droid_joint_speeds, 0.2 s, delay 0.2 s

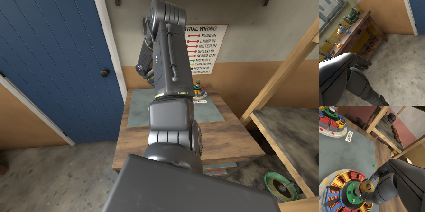R joints -20 132 -46 92 135 -72 155, 198 -609 977, -1 1 -100, -100 9 1, 17, tips 13 18 105, 13 57 106, 6 38 53, -8 36 47, -19 35 43. L joints -29 128 25 121 78 -44 66, 504 262 1067, 0 0 -100, -100 0 0, 81, tips 13 10 103, 18 -89 104, 3 -90 105, -11 -90 102, -24 -88 86. Torso joints 730. Base. Head -75 43. Camera 74 -82 1405, 19 -71 -68, -97 -26 0

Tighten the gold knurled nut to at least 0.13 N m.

[0.40, 0.21, -0.23, 0.80, -1.38, 0.76, -0.44, 0.69, 0.000, -0.015, 0.000, 0.000, 0.024, 0.000, 0.000, -0.003, 0.012, 0.000, -0.003, 0.011, -0.001, 0.000, 0.008, 0.02, 0.00, 0.00, 0.01, 0.01, -0.01, -0.01, 0.00, 0.000, 0.000, 0.000, 0.000, 0.000, 0.000, 0.000, 0.000, 0.000, 0.000, 0.000, 0.000, 0.000, 0.000, 0.000, -0.005, 0.000, 0.000, 0.00, 0.00, 0.00]
